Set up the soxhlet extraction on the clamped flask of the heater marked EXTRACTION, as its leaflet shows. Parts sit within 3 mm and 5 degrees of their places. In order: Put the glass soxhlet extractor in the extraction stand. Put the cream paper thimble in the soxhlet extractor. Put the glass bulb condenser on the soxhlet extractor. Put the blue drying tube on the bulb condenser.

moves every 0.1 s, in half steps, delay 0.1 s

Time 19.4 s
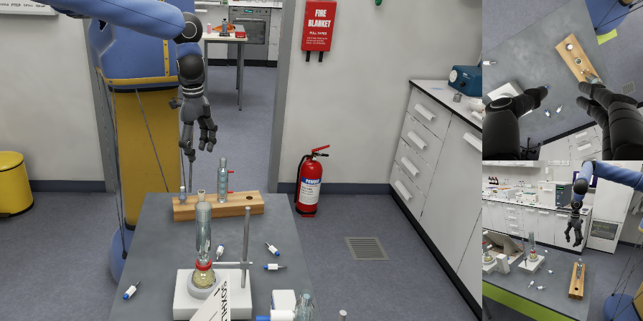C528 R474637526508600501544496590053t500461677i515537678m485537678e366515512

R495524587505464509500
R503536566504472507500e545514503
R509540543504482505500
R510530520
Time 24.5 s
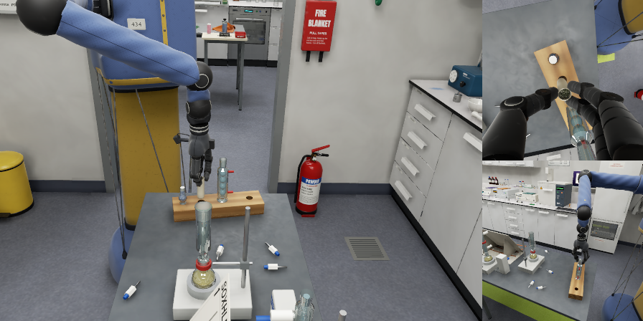C528 R473668540502600505522495597013t500482676i515518678m485517678e379533511

R483416444501508502500
R486420431501510502500
R492422425500510500500
R500426423500510500500e476454505
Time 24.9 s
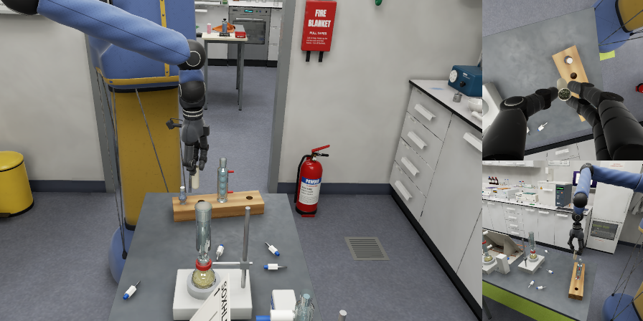C528 R470653529502600505527494596013t500482676i515518678m485517678e372525511

R503428420501510502500
R506430417499510502500
R508434416498510501500
R511438413498510501500
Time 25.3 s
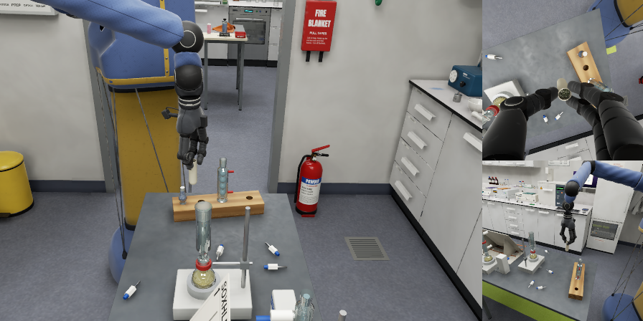C528 R470639511502600505534494594013t500482676i515518678m485517678e367515512

R513440412500510500500e515474508
R515440412500510500500e524472510
R517440411498510501500
R520444413498510501500
